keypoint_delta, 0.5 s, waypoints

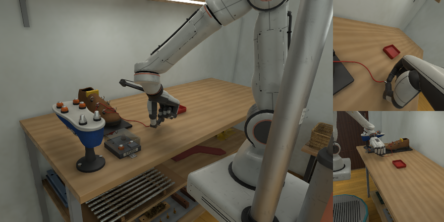R -17 427 881, -1 100 2, 47 -1 88, 0, tips 24 55 154, 26 76 156, 9 63 92, -14 60 82, -31 58 74. Base. Camera 445, 2 37 93, 100 -4 0

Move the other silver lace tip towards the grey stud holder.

R517520469499499498504500495t500503499i500498499m500500500r500500500l500500500 B500500500
